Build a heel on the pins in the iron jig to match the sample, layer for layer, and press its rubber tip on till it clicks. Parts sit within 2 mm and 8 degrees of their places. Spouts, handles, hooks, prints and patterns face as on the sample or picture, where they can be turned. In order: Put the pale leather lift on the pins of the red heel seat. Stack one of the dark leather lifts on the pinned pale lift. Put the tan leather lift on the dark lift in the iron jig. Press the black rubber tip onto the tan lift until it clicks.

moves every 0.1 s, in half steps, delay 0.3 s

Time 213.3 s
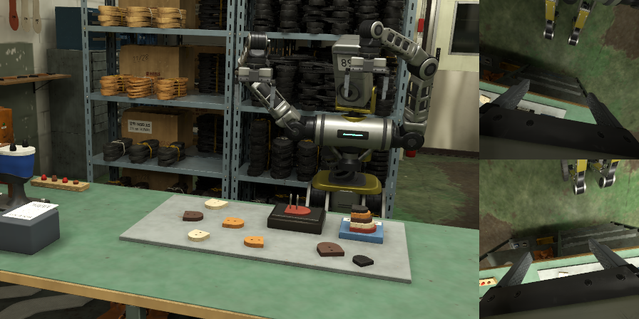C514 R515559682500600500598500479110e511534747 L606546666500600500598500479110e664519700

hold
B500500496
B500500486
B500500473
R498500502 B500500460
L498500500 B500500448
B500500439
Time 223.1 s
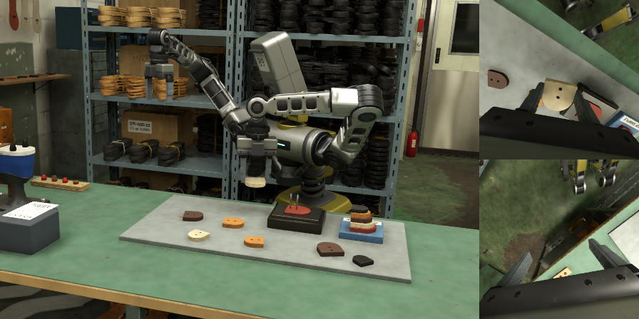C514 R432559692500600500569500427110e465534749 L516600593500600500599500512057e586541584

L566500453500410498500e561538491
L561502454500414500500e557542492
L550504463498430500500e545536495
L537506474500448498500
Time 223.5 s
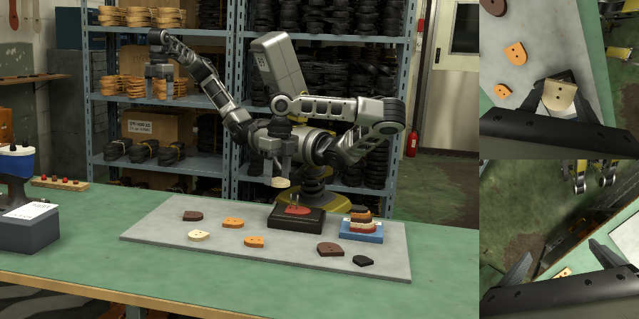C514 R432559692500600500569500427110e465534749 L531598582500600500570500572057e601548581

L520510486500472498500
L507512495500490500500
L500508500
hold
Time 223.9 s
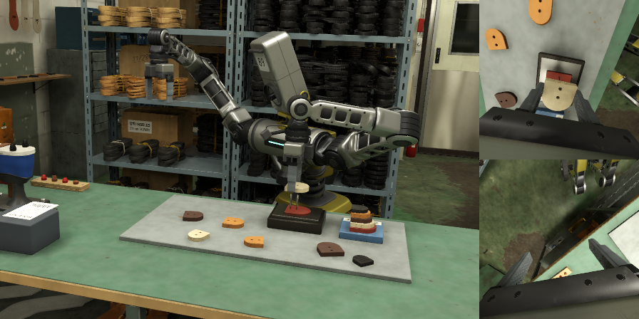C514 R432559692500600500569500427110e465534749 L540599575500600501529499596057e611556580

hold
hold
L500500500
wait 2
L498508500
L498516502
L498524502500498500500
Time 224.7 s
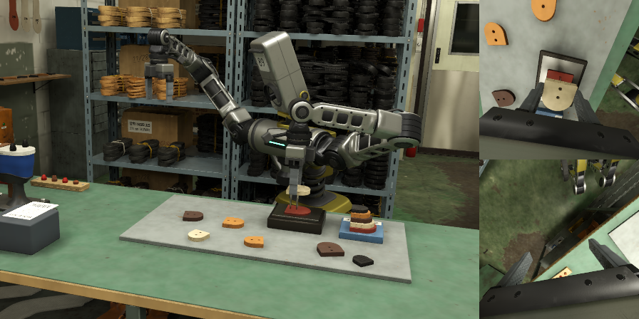C514 R432559692500600500569500427110e465534749 L541600575500600500527500596057e612557580

L500530500
L500540500e501524490
L500544500e501528488
L500536500
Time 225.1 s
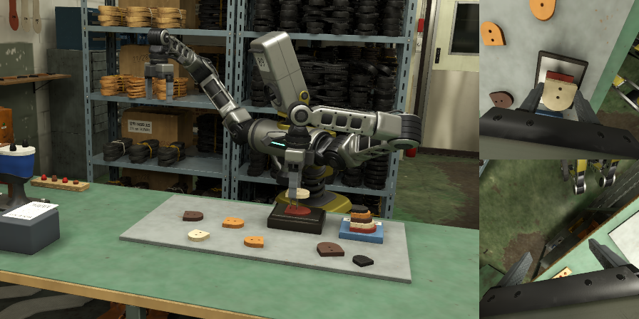C514 R432559692500600500569500427110e465534749 L540603575500600500527500596057e612558579

L500522500
L500510500
L500504500
hold
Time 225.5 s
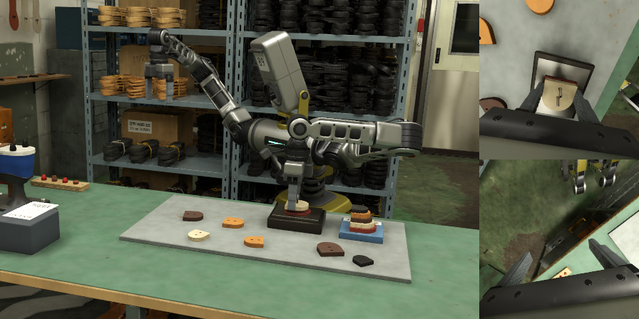C514 R432559692500600500569500427110e465534749 L540611575500600500527500596057e612563577

hold
L500504500500500500513
hold
hold
hold
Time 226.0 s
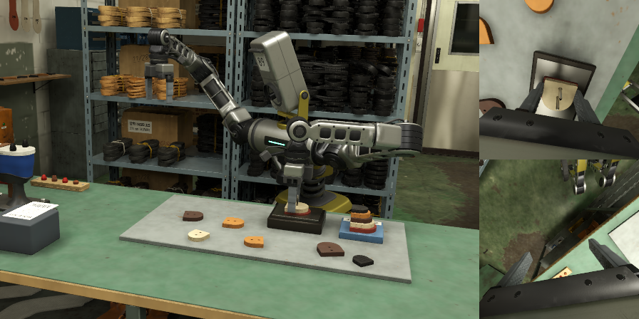C514 R432559692500600500569500427110e465534749 L540613575500600500527500596057e612563577

L498492500
L496478500
L480460500
L455444503500496500500
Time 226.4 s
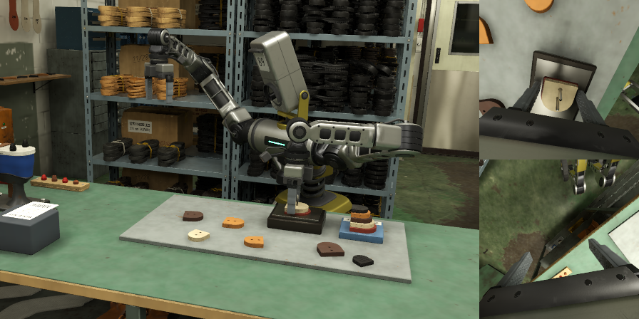C514 R432559692500600500569500427110e465534749 L540613575500600500527500596070e612563577

L425444506500492500500
L399458507500490500500e401442507
L384476507500490500500
L379488507500488500500
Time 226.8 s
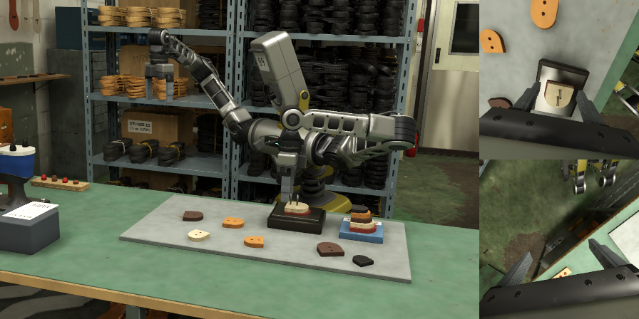C514 R432559692500600500569500427110e465534749 L534604575500600500525500597070e607558577

L377496507500488500500
L376502509500488502500
L378510509500488502500
L381520507498488502500
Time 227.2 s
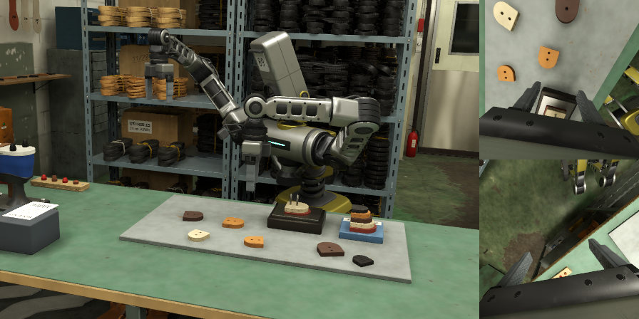C514 R432559692500600500569500427110e465534749 L508599577501600500516499599070e583548579

L389538506498490502500
L407558504500492502500e406538532
L437568501500494500500
L468560498
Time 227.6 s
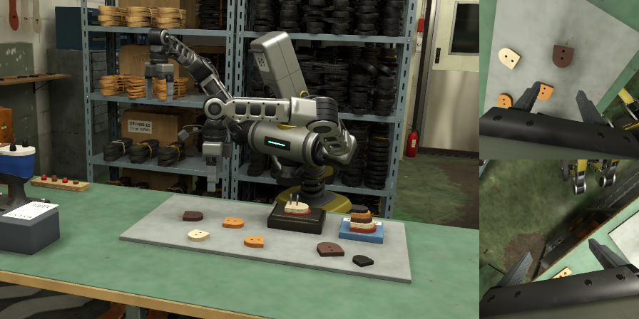C514 R432559692500600500569500427110e465534749 L482602579500600500508500600070e557550585

L488544497
L498528498
L502516500
L502506498
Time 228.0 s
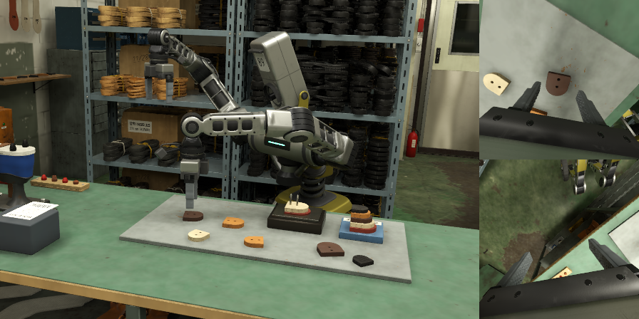C514 R432559692500600500569500427110e465534749 L470614580501600500504500600070e542558590

L500502498
hold
hold
hold
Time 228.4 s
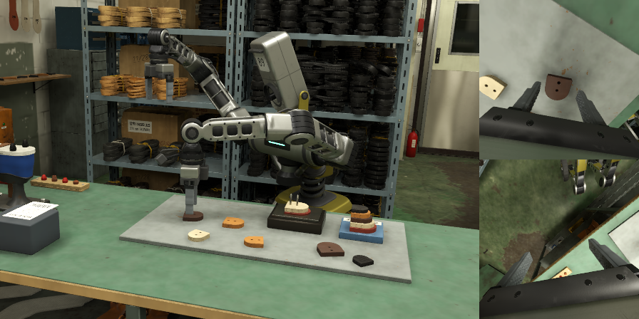C514 R432559692500600500569500427110e465534749 L470617580500600500504500600070e542559589

L498510498
L498522496500498500500
L498526496
L500522498
L500516500
L500508500500500502460
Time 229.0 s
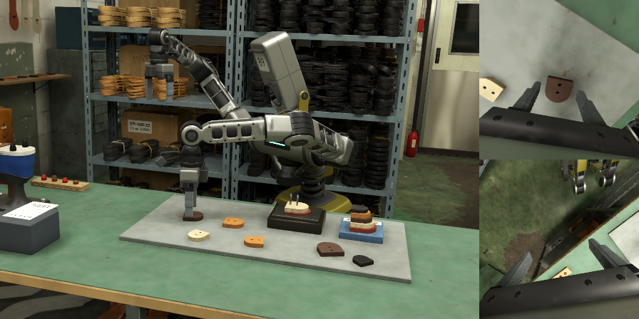C514 R432559692500600500569500427110e465534749 L470620579500600500504500600070e541560589

L500502500500500500460
L500498500500500500460
L500500502500500500490
L500496500500500500490
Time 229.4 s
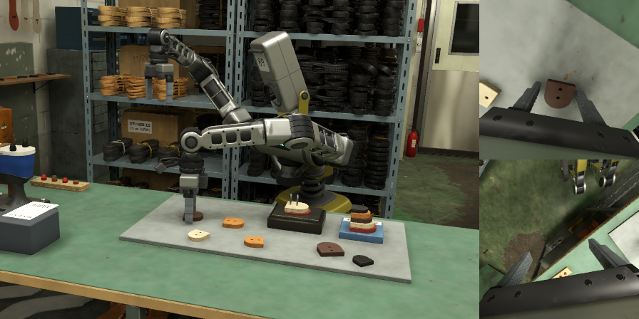C514 R432559692500600500569500427110e465534749 L470623579500600500504500600065e541562588

L500486500500500500490
L502468500
L512440499
L528418497500502500500
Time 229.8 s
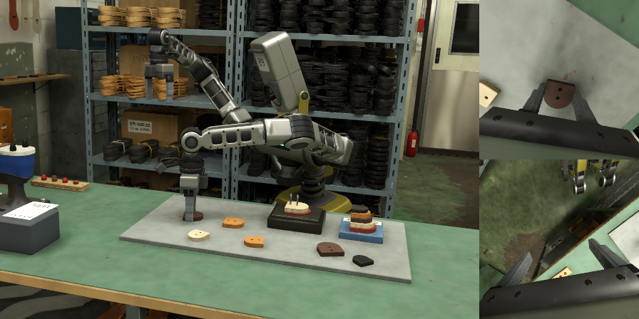C514 R432559692500600500569500427110e465534749 L470623579500600500504500600051e541562588

L555412496500506500500
L579422497500508500500
L601444495500510500500e599456475
L613466494500512498500e613468474
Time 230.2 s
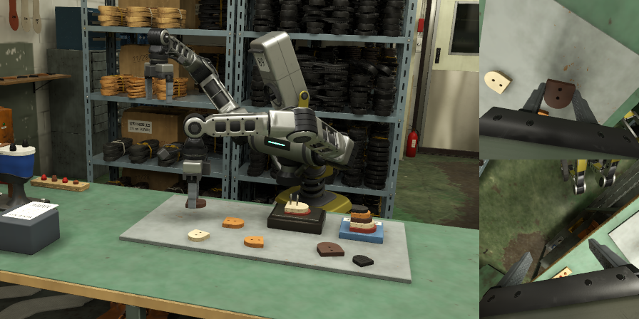C514 R432559692500600500569500427110e465534749 L473611579500600500504500600051e545556588

L621484493502512498500e618486473
L623496493502512498500
L623500493502512498500
L621502493500512498500
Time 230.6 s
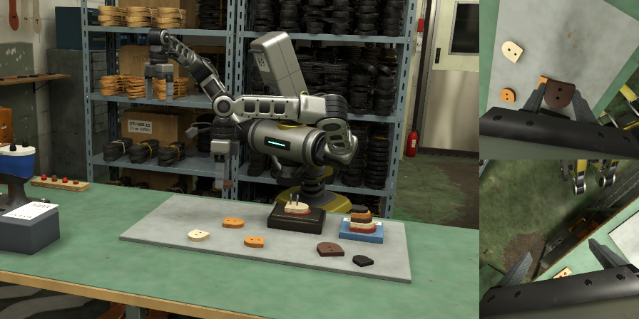C514 R432559692500600500569500427110e465534749 L493598577499600499512501599051e566547583

L617504493500512498500
L609504494500510498500
L587506495500508498500e580532505
L561508497500506498500
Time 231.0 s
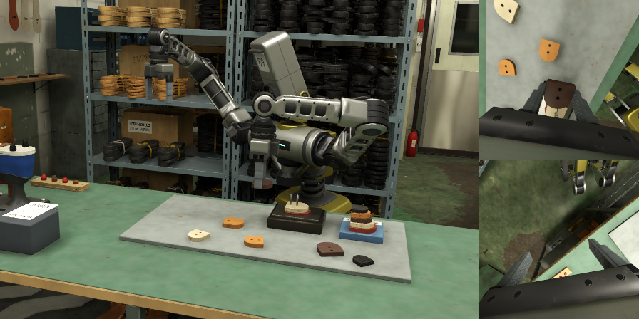C514 R432559692500600500569500427110e465534749 L520597576499600500520500598051e592550578

L532510498
L512512499
L502510500
hold
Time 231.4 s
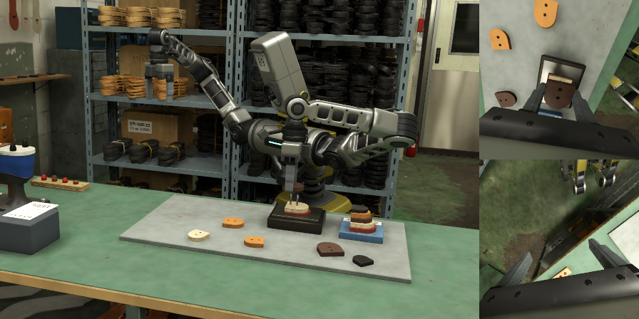C514 R432559692500600500569500427110e465534749 L538598575499600500526500596051e610557579

hold
hold
hold
L498508500500502500500
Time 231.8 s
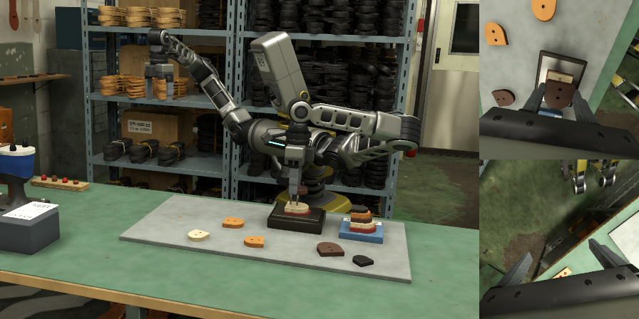C514 R432559692500600500569500427110e465534749 L540600575500600500527500596051e611558579

L498518500
L498532500500502500500
L500538500
L500536500
L500526500
L500514500
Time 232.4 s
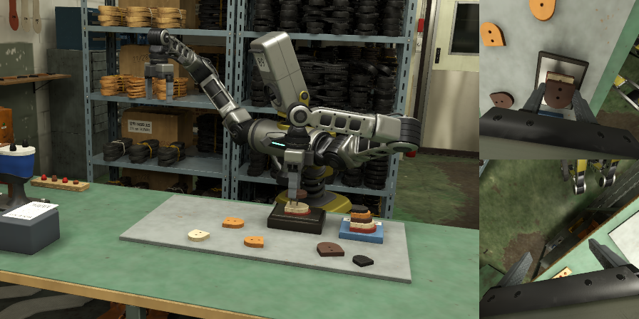C514 R432559692500600500569500427110e465534749 L540604575500600500528500596051e611560578

hold
L500502500
hold
L500502500500500500515
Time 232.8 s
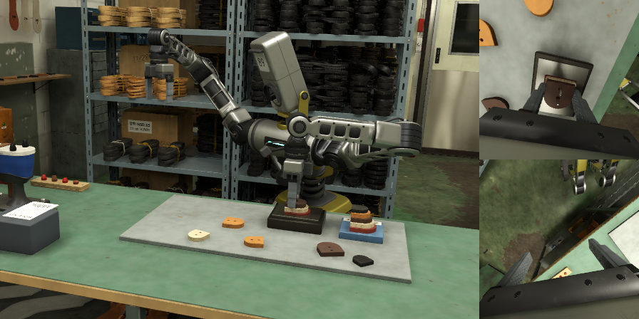C514 R432559692500600500569500427110e465534749 L540610575500600500528500596051e612562577

hold
hold
hold
L500498500
L498486498
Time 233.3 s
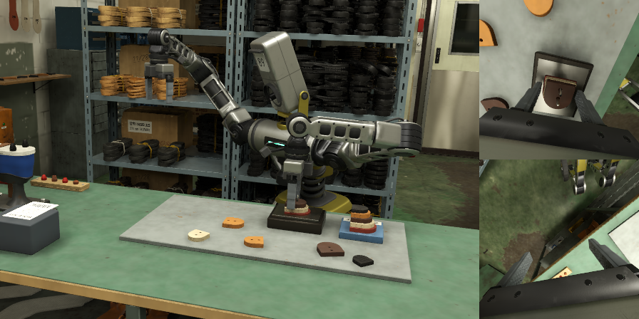C514 R432559692500600500569500427110e465534749 L540610575500600500528500596066e612562577

L497472494500506500500
L486456482500520500500
L474448465500536500500e466470500
L456462443500558500500e450470497
L444480425500576500500
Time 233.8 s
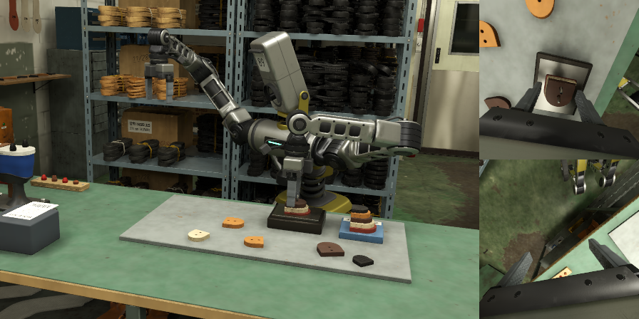C514 R432559692500600500569500427110e465534749 L540607574500600500530500595066e611561577

L439494417500584500500
L437502417498584500500
L437514417498586502500
L440530419498584502500
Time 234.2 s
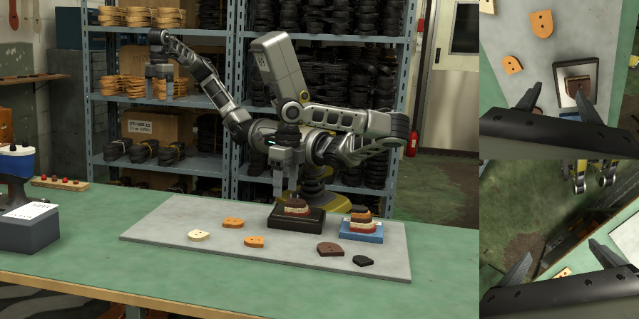C514 R432559692500600500569500427110e465534749 L531599563500600501565499576066e601556576

L451552430498570500500e430524492
L462566447498552500500e446528494
L477564469500530500500e471530493
L491552487500512500500e493522493
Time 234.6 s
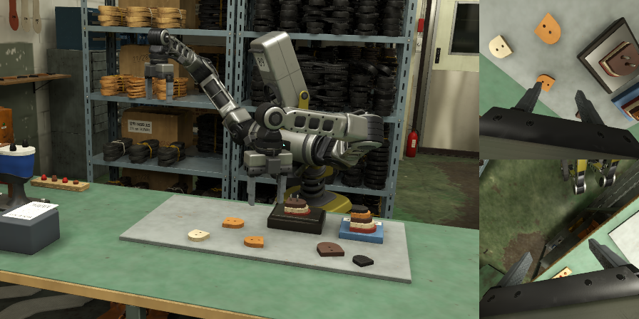C514 R432559692500600500569500427110e465534749 L518602545500600501597500523066e583559573

L498534496
L500522500
L500512500
hold
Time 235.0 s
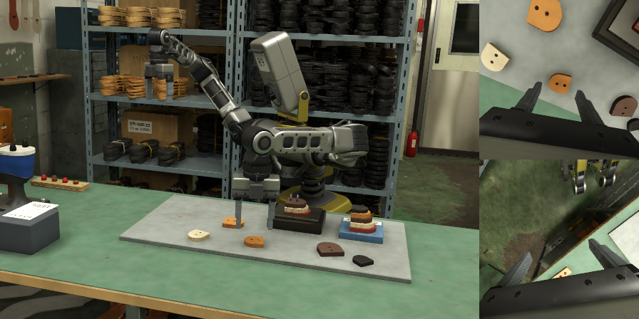C514 R432559692500600500569500427110e465534749 L512614538500600501600500497066e575564572

hold
hold
hold
L500510502
L500522502
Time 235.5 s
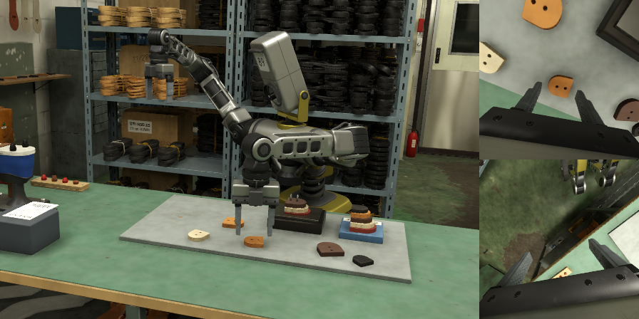C514 R432559692500600500569500427110e465534749 L512617538500600500600500497066e576565572

L500528500
L502524500
L500514500
L500506500500500500460
L500502500500500500460
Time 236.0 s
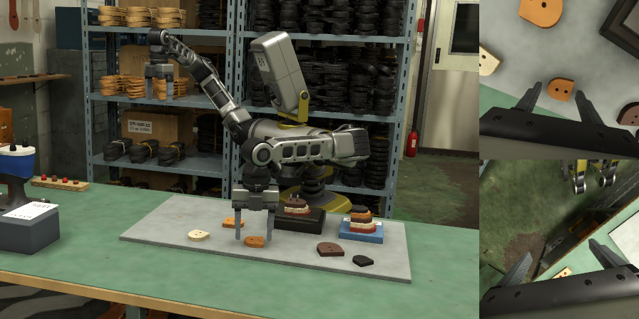C514 R432559692500600500569500427110e465534749 L512621538500600500600500497066e576567571

L500502500500500500460
L500500500500500500490
L500498500500500500490
L500486500500498500490
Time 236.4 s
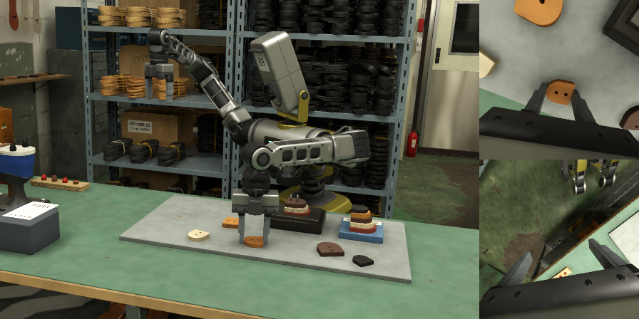C514 R432559692500600500569500427110e465534749 L512623538500600500600500497047e576567571

L502468500
L504438504500488502500
L509414511500476500500
L517410524500452500500
L525422533500430500500e527456515
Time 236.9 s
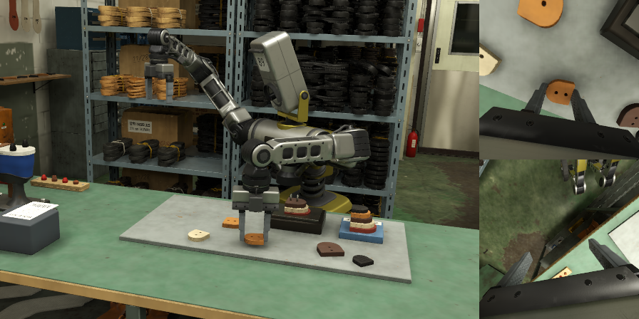C514 R432559692500600500569500427110e465534749 L512620538500600500600500498046e576566571

L528446535500418500500
L530468538500414500500
L530488539500412500500
L530496538502412500500
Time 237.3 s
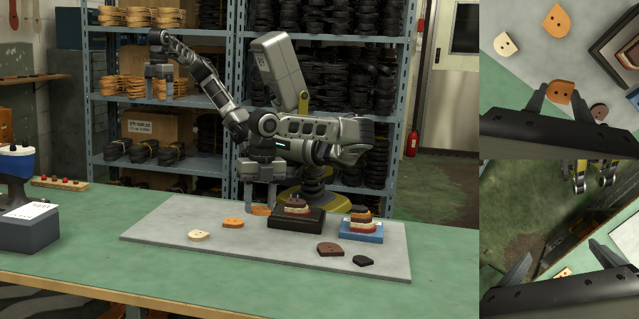C514 R432559692500600500569500427110e465534749 L516602542500600500595500532046e580558574

L530500538502412500500e539488508
L530500539502412500500e539486510
L530500539500412500500e539490510
L530500538500412500500e537494510
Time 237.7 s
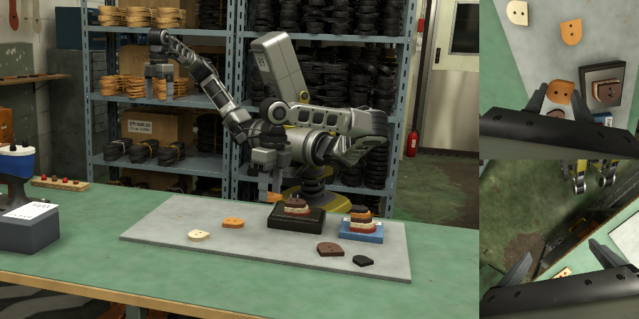C514 R432559692500600500569500427110e465534749 L522598551500600500556501583046e589555575

L530500538502412498500e537494510
L530498539502412500500e535494512
L530500539500412500500e536508506
L530500538500412498500e534514502
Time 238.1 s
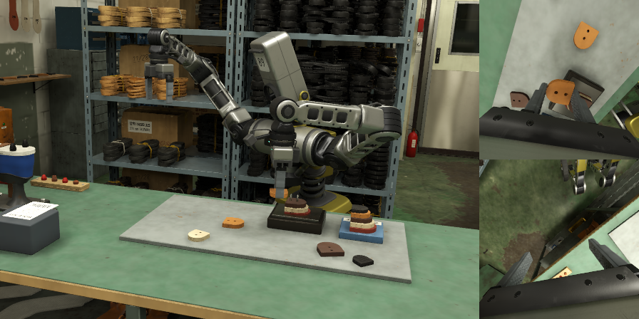C514 R432559692500600500569500427110e465534749 L529598559500600499494500600046e598553578

L530500536500412500500
L528502537500416500500e532516503
L525504531502430500500e524518501
L518506522502448498500
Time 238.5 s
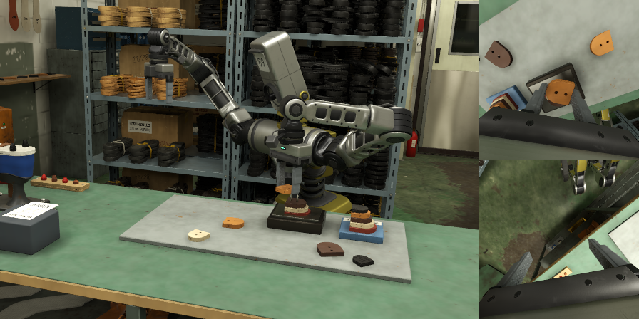C514 R432559692500600500569500427110e465534749 L536598567500600500434500575046e606554579

L509508513500470500500
L504512504
hold
hold
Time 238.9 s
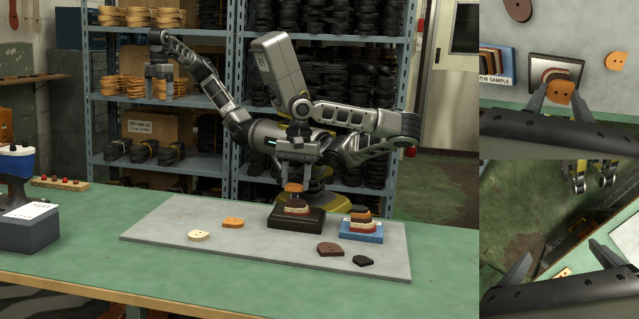C514 R432559692500600500569500427110e465534749 L541599574500600500405500532046e612556580

hold
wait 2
L498508500
L498516500
L500524500
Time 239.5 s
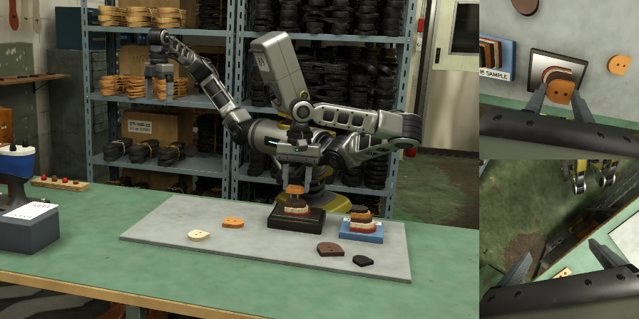C514 R432559692500600500569500427110e465534749 L541600575500600500404500527046e613557580

L502526500
L500524500
L500518500
L500510500
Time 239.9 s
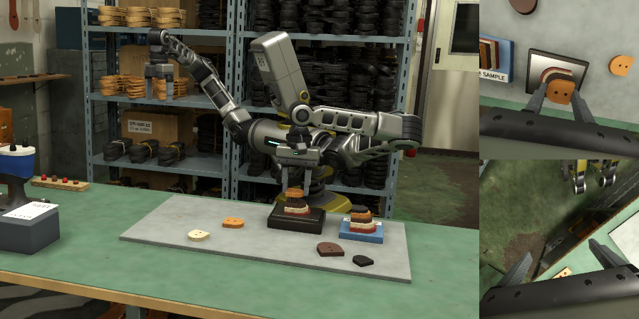C514 R432559692500600500569500427110e465534749 L541603574500600500404500527046e613558579

hold
hold
L500504500502500498512
hold
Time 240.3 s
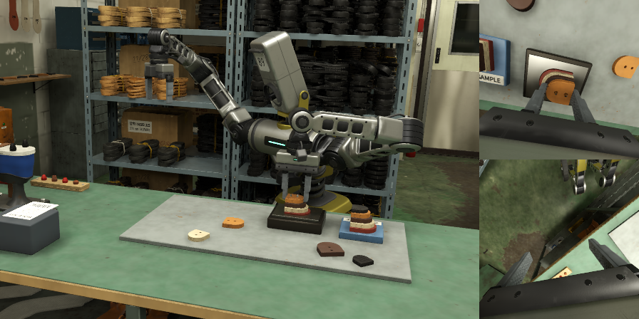C514 R432559692500600500569500427110e465534749 L541607574500600499404500527046e613560579

L500504500500500500500
hold
L500494500
L502482496
L510468481500492500500
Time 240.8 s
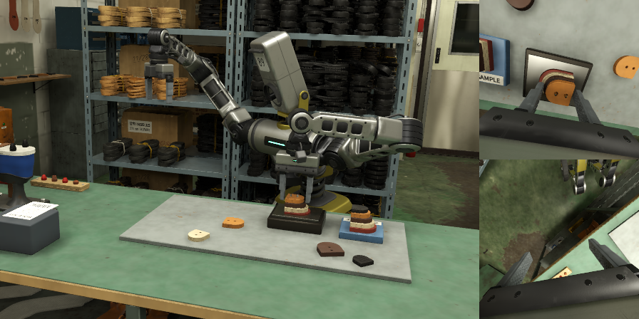C514 R432559692500600500569500427110e465534749 L541607574500600500404500527058e613560578

L525462456500482500500
L540468430500474500500
L550482409500468500500
L555494399500462500500
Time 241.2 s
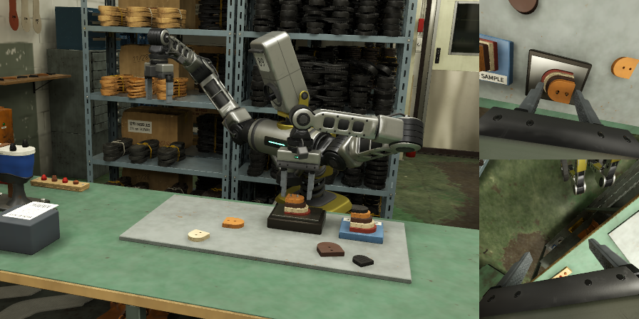C514 R432559692500600500569500427110e465534749 L542604573500600500403500525058e613560579

L558500398500460498500
L560502398500460498500
L558504396498462500500e496500498
L558512398498462500500e490496497
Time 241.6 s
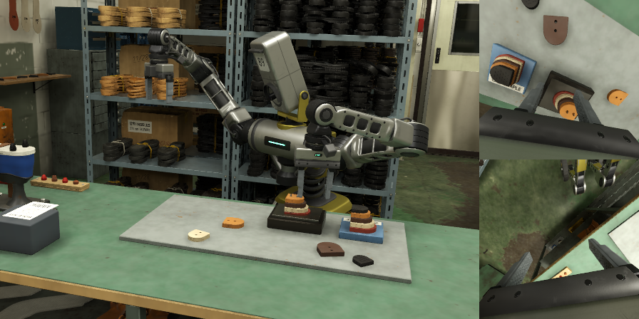C514 R432559692500600500569500427110e465534749 L552599555499600500400499502058e617564579

L556522397498462498500e481502492
L550540409498466498500e478516483
L540560428498474500500
L525566452498482500500
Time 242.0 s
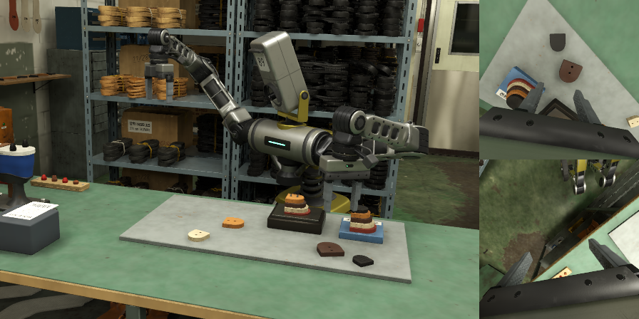C514 R432559692500600500569500427110e465534749 L565600532499600501404499473058e617564578

L513556475e501528492
L503540492
L500526498
L498514500
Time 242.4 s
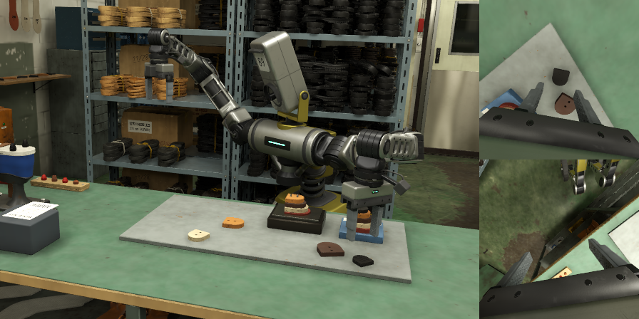C514 R432559692500600500569500427110e465534749 L573609518499600501411500455058e613568576

L500506500500498500500
hold
L500500500
hold
